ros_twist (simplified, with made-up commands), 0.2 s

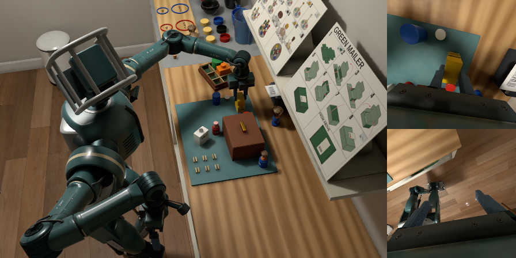R 259 -373 1119, 0 0 -100, 0 -100 0, 110. L 529 403 928, 0 0 -100, 98 19 0, 32. Base. Camera 430 -1031 2242, -6 68 -73, 100 4 -4

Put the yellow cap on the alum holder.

right_twist: {linear: {x: 0.000, y: 0.000, z: 0.000}, angular: {x: 0.00, y: 0.00, z: 0.00}}
right_gripper: {position: 0.110}
left_twist: {linear: {x: 0.005, y: -0.002, z: -0.010}, angular: {x: 0.00, y: 0.00, z: 0.02}}
left_gripper: {position: 0.000}
cmd_vel: {linear: {x: 0.000, y: 0.000}, angular: {z: 0.00}}
